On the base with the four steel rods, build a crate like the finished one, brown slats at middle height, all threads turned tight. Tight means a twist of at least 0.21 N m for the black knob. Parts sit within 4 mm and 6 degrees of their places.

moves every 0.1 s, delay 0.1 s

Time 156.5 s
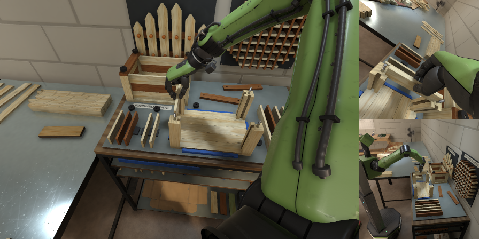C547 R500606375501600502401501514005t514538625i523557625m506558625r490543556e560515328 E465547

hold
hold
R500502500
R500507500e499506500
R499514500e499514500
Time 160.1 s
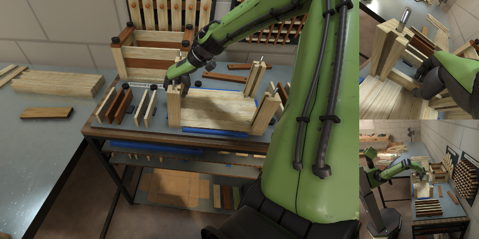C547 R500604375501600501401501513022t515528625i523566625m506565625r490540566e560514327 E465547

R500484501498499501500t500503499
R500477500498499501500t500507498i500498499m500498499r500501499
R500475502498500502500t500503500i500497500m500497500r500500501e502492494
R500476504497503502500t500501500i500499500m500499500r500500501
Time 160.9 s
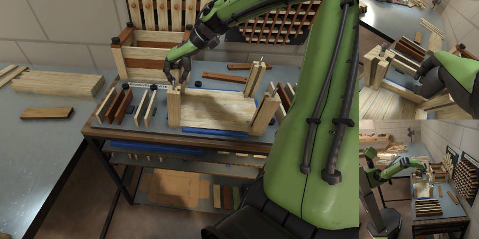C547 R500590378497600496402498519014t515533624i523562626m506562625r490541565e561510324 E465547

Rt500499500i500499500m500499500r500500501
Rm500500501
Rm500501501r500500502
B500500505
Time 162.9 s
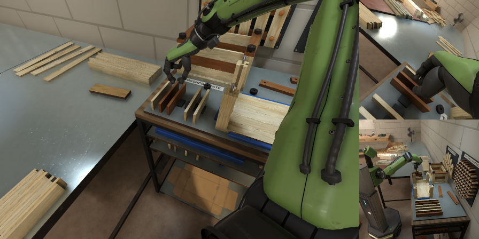C547 R500591378497600496402498520014t515533624i523561625m506561625r490540566e561510324 E465547

R500503505499506501500
R499506508499510502500
R499509510499512502500
R499518509500511501500
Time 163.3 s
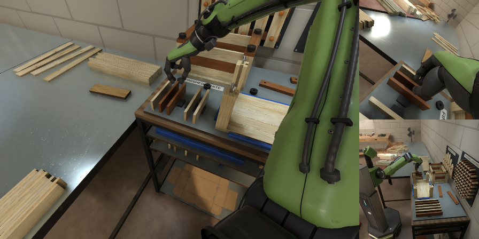C547 R500593381495600495406496533014t515533624i523561625m506561625r490540566e561512325 E465547

R499526505502508499500e497508507
R499525502502505498500
R500517500502503498500
R500512499
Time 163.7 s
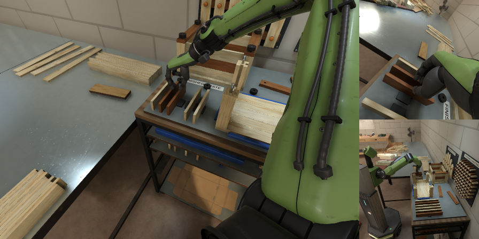C547 R500602383496600497409497540014t515533624i523561625m506561625r490540566e560514327 E465547

R500508500501501499500
hold
hold
hold
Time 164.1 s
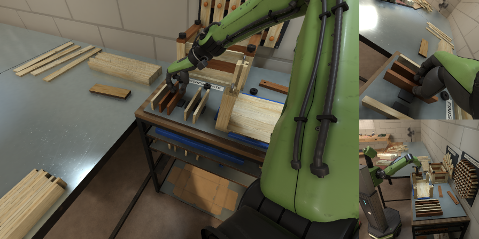C547 R500605383497600498409498542014t515533624i523561625m506561625r490540566e559515328 E465547

hold
R499503500501500499500
R499506499
R499507499501500499500
R500507500502500499500
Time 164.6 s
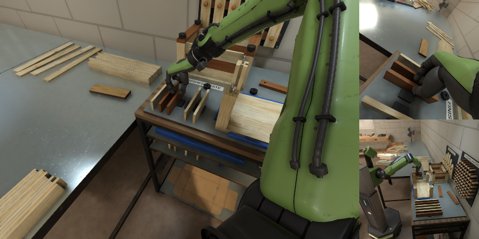C547 R500606382498600499409499542014t515533624i523561626m506561625r490540566e559515329 E465547

R500507500502500498500
R500507499
hold
hold
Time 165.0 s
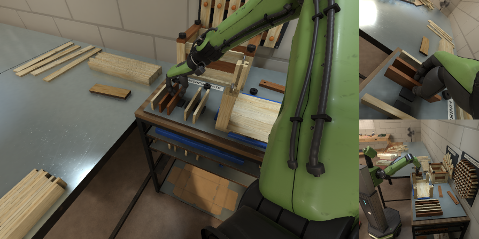C547 R500609383500600502409499542014t515533624i523561625m506561625r490540566e558516330 E465547

R500503500
Rt500504500i500495500m500496500
hold
Rt500504500i500494500m500496500
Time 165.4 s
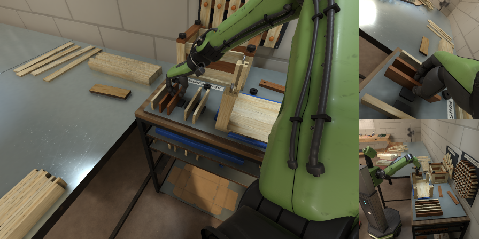C547 R500609383500600502409499542009t515534624i524559626m506558625r490540566e558516330 E465547

Rt500499500i500494499m500501500
Rt500502499i500498499m500501500
Rt501508498i499498499m500499500r500500498
Rt501514496i499497498m500497499r500500497
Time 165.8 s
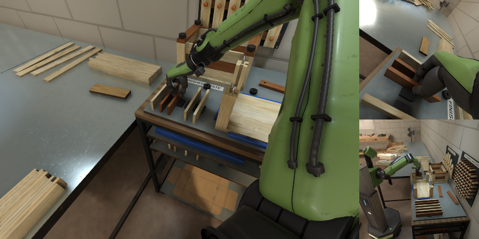C547 R500609383500600502409499542007t515534624i524556625m506556624r490540566e558516330 E465547

Ri499495498m500496499r500500497
Ri499493497r500500497
Ri499493498r500500497
Rr500500497
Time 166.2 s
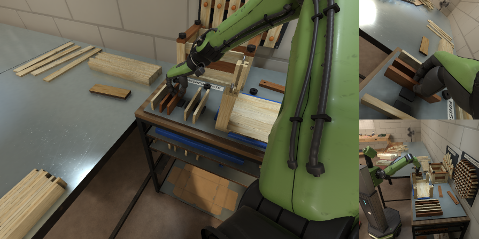C547 R500609383500600502409499542005t515536624i524556625m506556624r490541562e558516330 E465547

Rt501512496r500500497
hold
R500501499r500501497
R500500500
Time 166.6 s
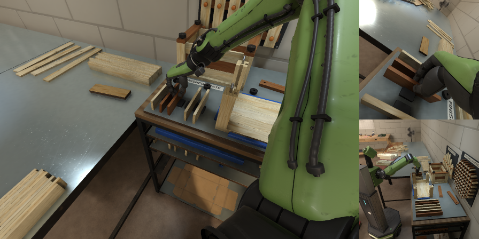C547 R499609383500600502409499542005t515536624i524556626m506556625r490541559e558516330 E465547

R500498500498500500500
R500496500498500500500m500495498r500501499
R500493501498500501500
R501490501498500501500
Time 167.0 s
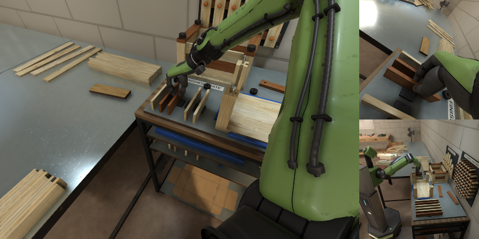C547 R500608383499600500409500542005t515536624i524556626m507556625r490542557e558515329 E465547

R501485501497499502500
R500477501497498502500
R500470499497496502500
R501466495497492502500
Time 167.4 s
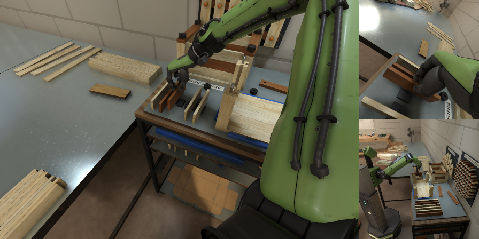C547 R500600383497600496408499540005t515536624i524556626m507556625r490542556e559513327 E465547

R502469494498491501500
R502476495499492500500
R501486496499495500500
R500494498
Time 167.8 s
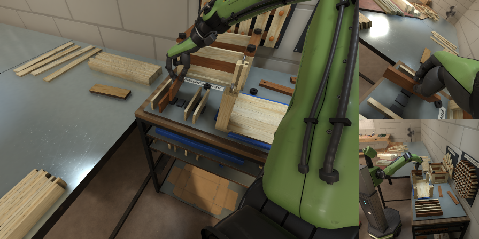C547 R500588381496600493404498529005t515536624i524556626m507556625r490542556e560510324 E465547

hold
hold
hold
hold
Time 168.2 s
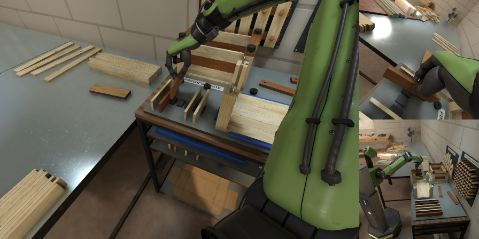C547 R500587381496600492404498528005t515536624i524556626m507556625r490542556e560510324 E465547

hold
hold
hold
hold
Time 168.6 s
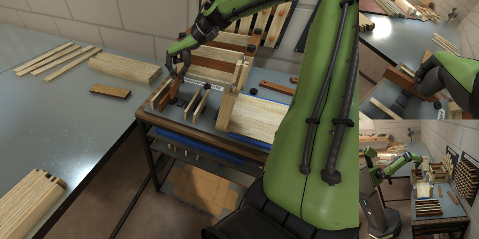C547 R500588381496600492404498528005t515536624i524556626m507556625r490542556e560510324 E465547

hold
Rt502511496r500501499
hold
hold
R500497498501498500500
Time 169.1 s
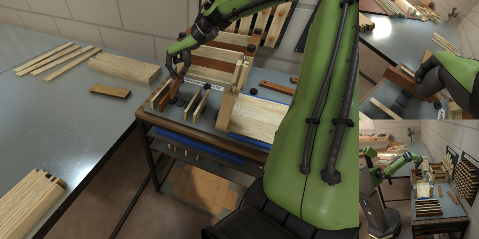C547 R500588381496600492404498528005t516536624i524556626m507556625r490543556e560510324 E465547

R500495497502496501500
R500494496502496501500
R500494496501496501500
R500496498
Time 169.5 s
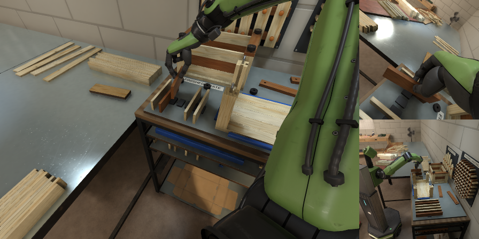C547 R500585379495600494403496523005t516536624i524556626m507556625r490543556e561509323 E465547

hold
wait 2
R500499500
R500496500e500496500
R500490500e500490500
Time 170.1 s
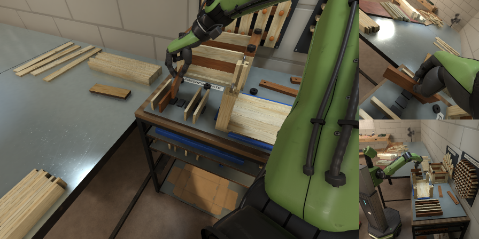C547 R500585379495600494403496522005t516536624i524556626m507556625r490543556e562509323 E465547

R499483499e500483500
R499477499e500479499
R500473499t502511497m499494497e500477498
R500475500e500477499
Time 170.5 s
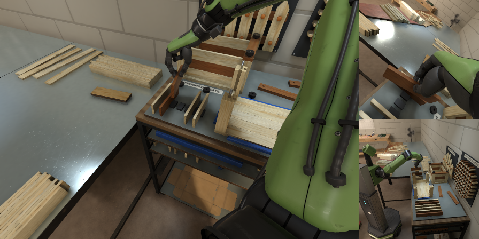C547 R500584379495600494403496522005t516536624i524556626m507556625r490543556e562507323 E465547

R500478500e500478500
R500479500e500479500
R500479500e500479500
R500479499e500479500
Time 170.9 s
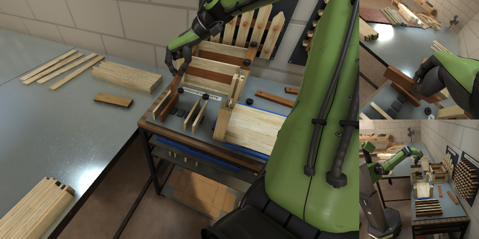C547 R500583379495600494403496522005t516536624i524556626m506556625r490543556e562509323 E465547

R500478499501500500500e500478500
R500478500e500478500
R500478500e500478500
R500480499e500478501
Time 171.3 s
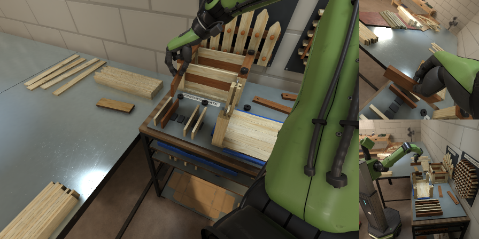C547 R500584379495600495402496522005t516536624i524556626m506556625r490543556e562507323 E465547

R500485499e500481502
R500491500
hold
hold
